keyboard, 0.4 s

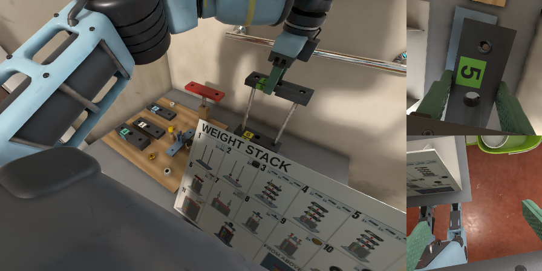R 341 148 -53, -1 100 0, 89 0 -45, 110. L 181 208 367, -5 100 8, 60 -3 80, 50. Base. Head 27 48. Camera 515, 0 74 67, 100 0 0

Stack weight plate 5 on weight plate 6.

L> f42 x10
